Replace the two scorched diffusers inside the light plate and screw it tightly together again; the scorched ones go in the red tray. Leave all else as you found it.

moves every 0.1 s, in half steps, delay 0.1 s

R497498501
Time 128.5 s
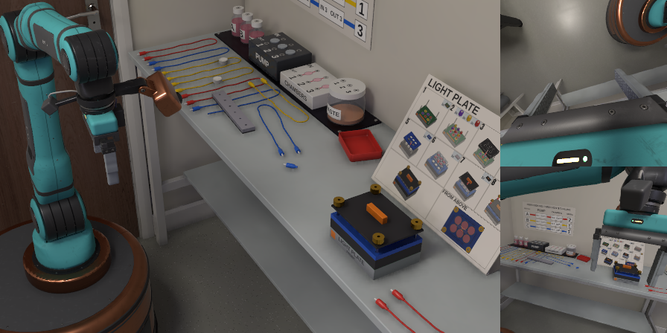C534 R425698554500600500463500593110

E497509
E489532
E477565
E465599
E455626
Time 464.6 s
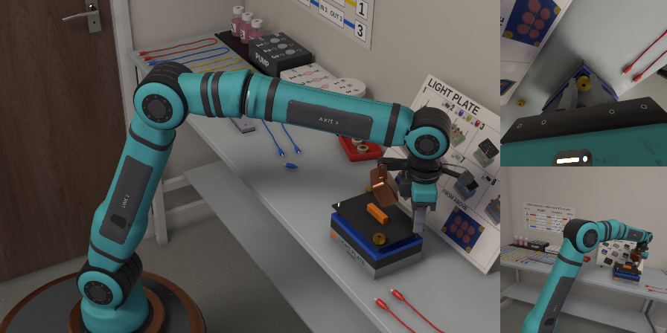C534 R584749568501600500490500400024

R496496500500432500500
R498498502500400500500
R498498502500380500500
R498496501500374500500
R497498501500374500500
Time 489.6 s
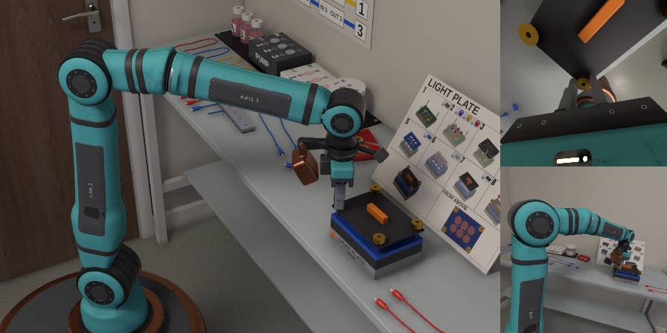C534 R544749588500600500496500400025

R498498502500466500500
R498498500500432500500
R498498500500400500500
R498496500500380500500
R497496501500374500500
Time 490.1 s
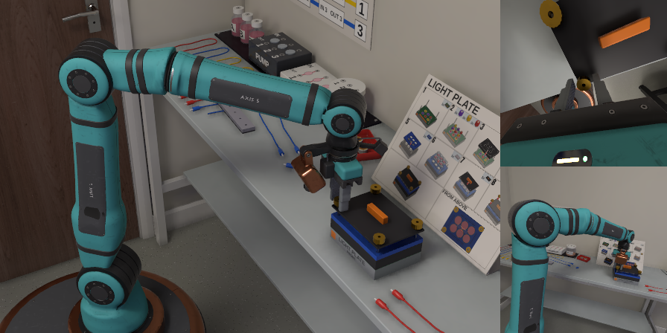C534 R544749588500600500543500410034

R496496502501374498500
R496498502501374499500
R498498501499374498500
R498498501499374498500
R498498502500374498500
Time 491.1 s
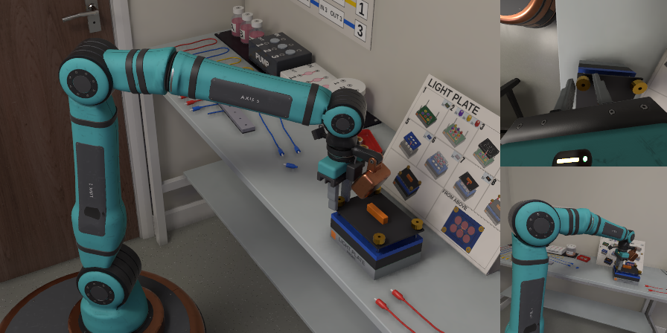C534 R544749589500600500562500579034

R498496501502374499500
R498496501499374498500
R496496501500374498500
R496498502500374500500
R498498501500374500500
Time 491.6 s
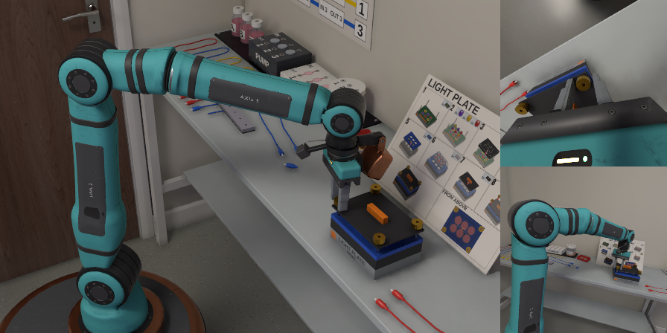C534 R544749589500600500465500594034

R499498502500374500500
R497496500500374500500
R497498500500374500500
R497498499500374500500
R498498501500374500500
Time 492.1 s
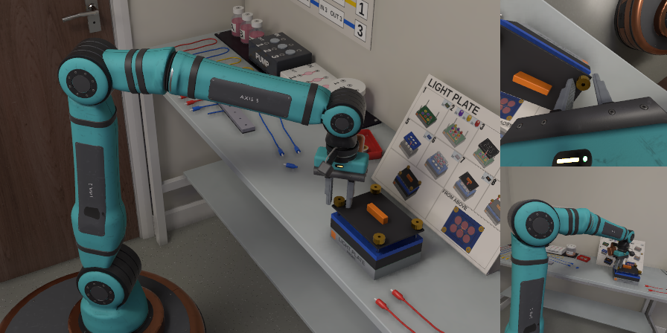C534 R544749588500600500402500519034

R498496502500374500500
R498496502500374500500
R497498501500402500500
R497498501499446502500
hold
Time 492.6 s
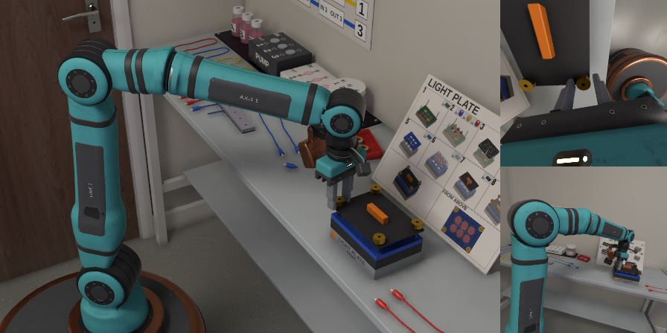C534 R544749588500600500425500434034

R499496501500498500500
hold
hold
R497498500500502500466
R497498500500514500500
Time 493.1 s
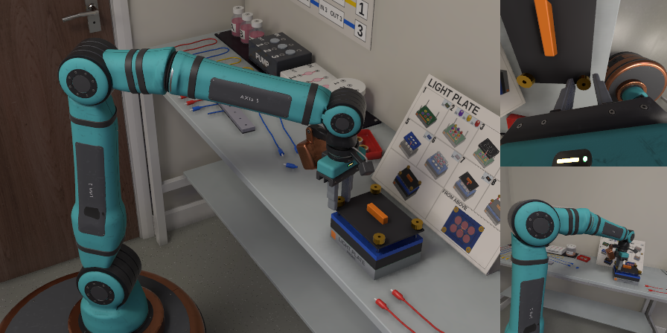C534 R544749588500600500427500431032

R497498500500532500500
R497498500500568500500
R497498500500600500500
R497498501500620500500
R497498501500626500500
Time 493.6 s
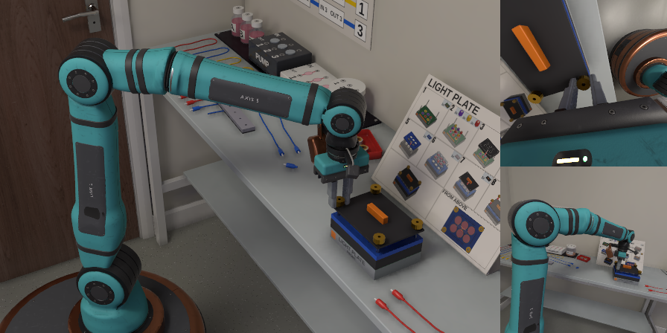C534 R544749588500600500407500463023

R498498502500626500500
R496498502500626500500
R496498501500626500500
R496498502500626500500
R496498501500626500500
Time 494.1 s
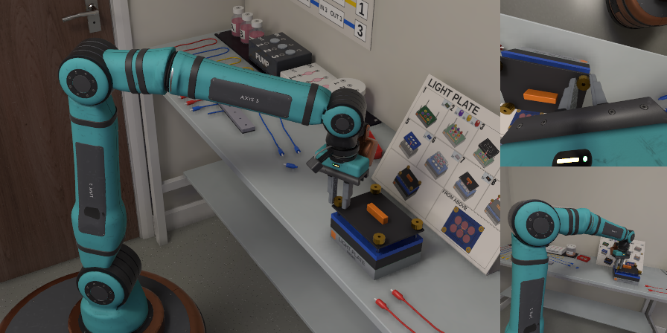C534 R544749588500600500420500560023

R496498502500626500500
R497498501500626500500
R497498501500626500500
R496498502500626500500
R496498502500626500500
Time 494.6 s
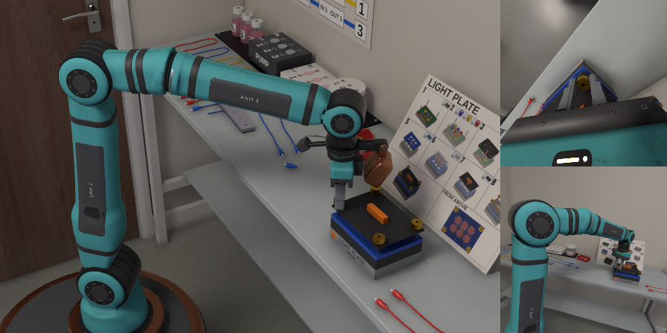C534 R544749588500600500519500598023

R496498501500626500500
R496498502500626500500
R497498503500626500500
R496498502500626500500
R496498503500628500500
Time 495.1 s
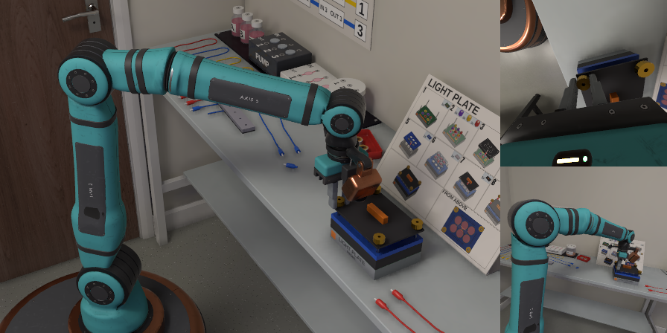C534 R544749588500600500593500536023

R498498501500628500500
R498498502500626500500
R496498503500626500500
R496498501500626500500
R497498502500626500500
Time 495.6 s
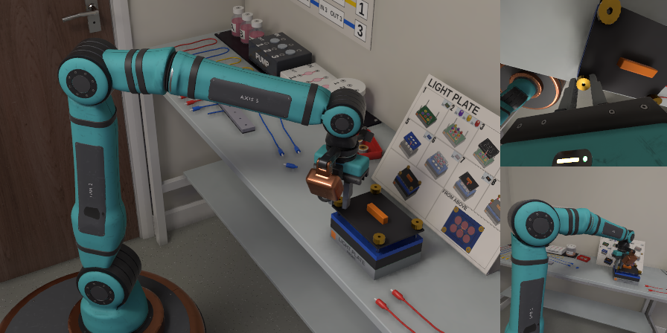C534 R544749588500600500579500439023

R497500503500626500500
R498500503500626500500
R497500501500598500500
R498498502500554500500
hold
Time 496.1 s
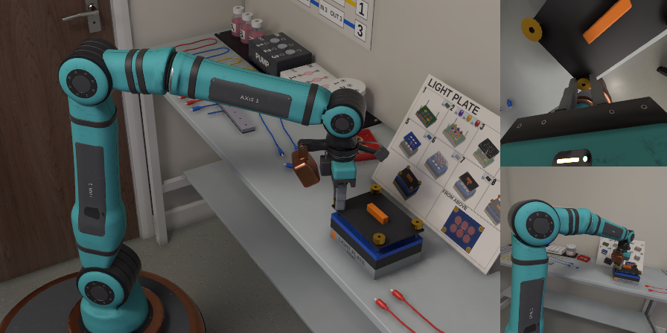C534 R544749588500600500499500400023

hold
hold
R498498502500486500510
R498498502500466500500
R498498502500430500500
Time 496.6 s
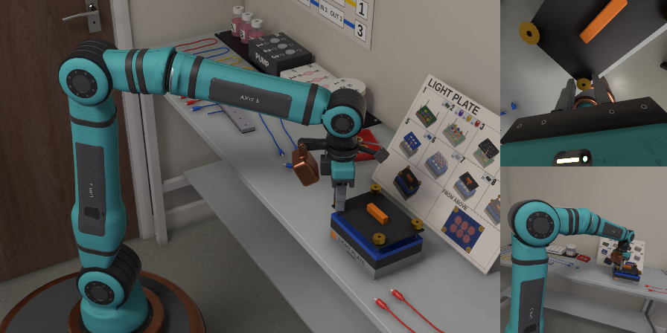C534 R544749589500600500501500400033

R496498500500400500500
R496498499500380500500
R497498501500376500500
R499498502501374498500
R499498501501374499500
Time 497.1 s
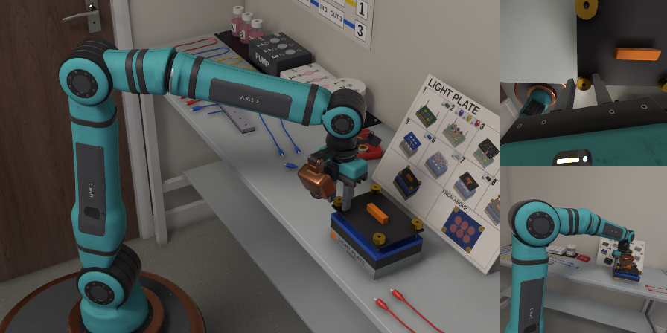C534 R544749588500600500575500434033

R497496500499374498500
R496496502499374498500
R497496503500374498500
R498498502500374500500
R498498500500374500500
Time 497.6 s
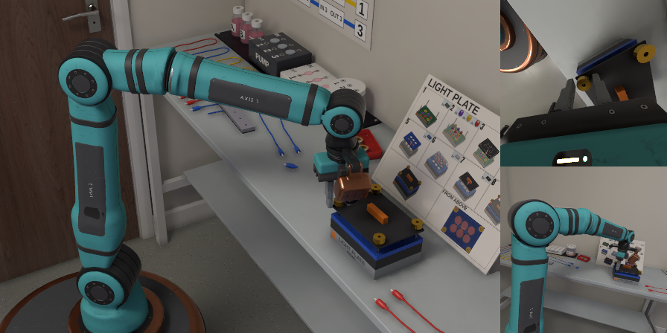C534 R544749589500600500596500529033

R497498501500374500500
R497496501500374500500
R496496501499374499500
R498498501502374499500
R496498501502374499500
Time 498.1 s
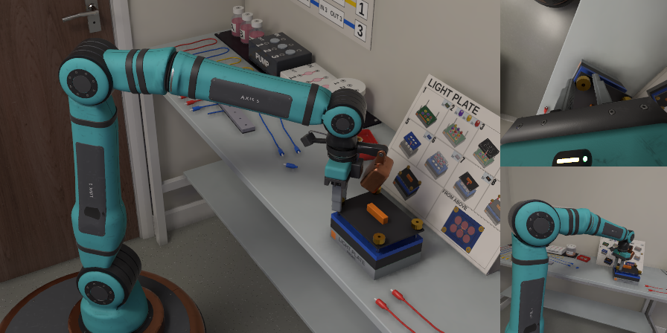C534 R544749589500600500525500597033

R498498500500374500500
R498496500500374500500
R498496501500374500500
R497498501500374500500
R497498500501374498500
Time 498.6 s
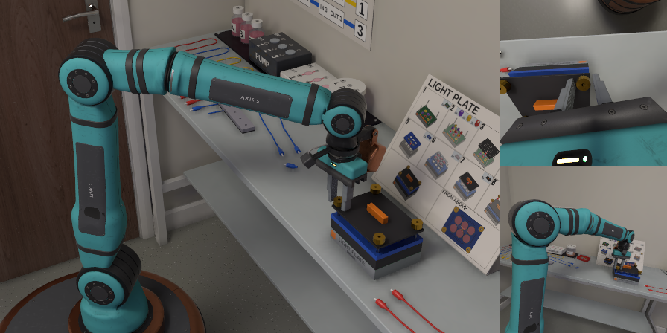C534 R544749588500600500438500579033

R497498500500374500500
R498498501500374500500
R499498502500374500500
R498496502500374500500
R498496500500374500500
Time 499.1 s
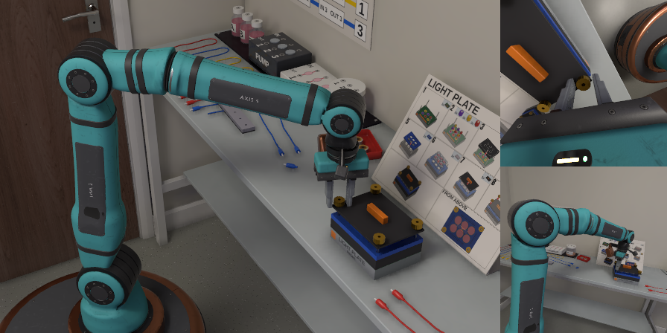C534 R544749589500600500402500479033

R497496501500402500500
R497498501500446500500
hold
hold
hold
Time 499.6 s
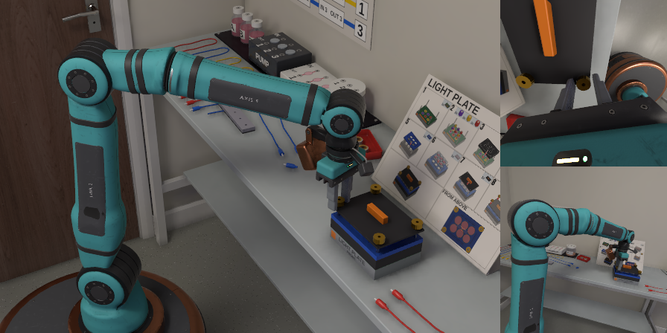C534 R544749588500600500427500431033

R497498500499514501467
R497498500499534501500
R497498500500570500500
R497496500500600500500
R497496501500620500500
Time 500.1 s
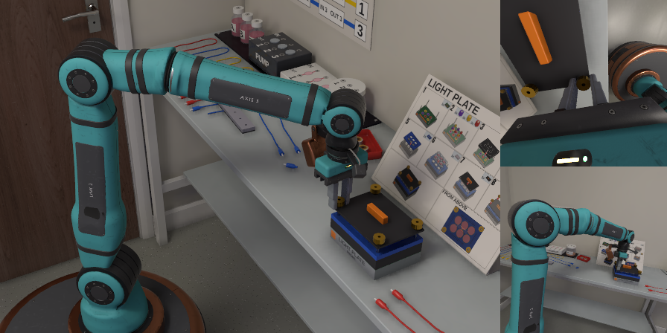C534 R544749588500600500415500447024

R497496501500626500500
R498496502500626500500
R498496502500626500500
R496496501500626500500
R496496502500626500500
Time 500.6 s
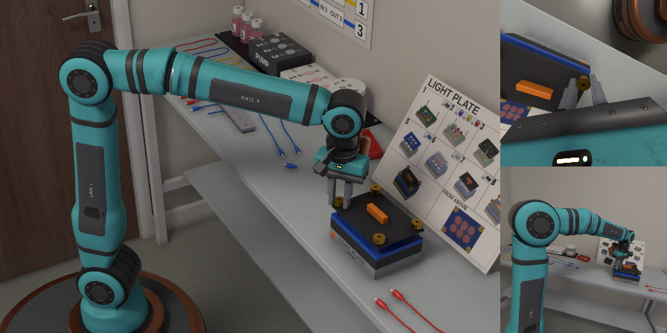C534 R544749588500600500414500551024

R496496501500626500500
R496496502500626500500
R497496501500626500500
R497496501500626500500
R496496502500626500500
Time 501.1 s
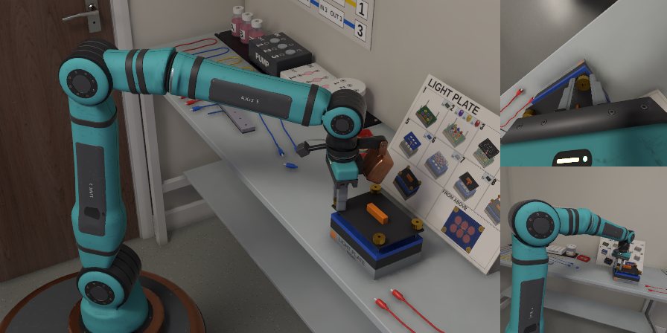C534 R544750588500600500499500600024

R496496502500626500500
R496496501500626500500
R496496502500626500500
R497496503500626500500
R496496502500626500500
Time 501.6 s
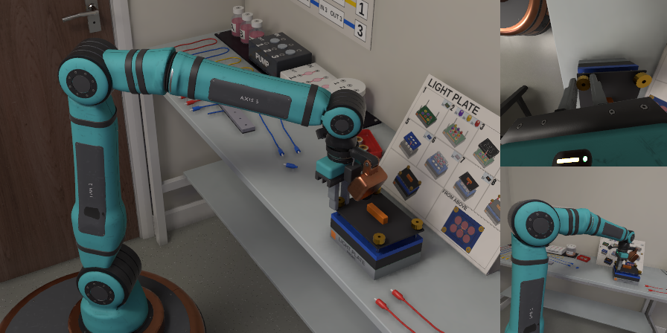C534 R544750588500600500584500554024

R496496503500626500500
R497496503500626500500
R498496502500626500500
R498496502500626500500
R497496503500626500500
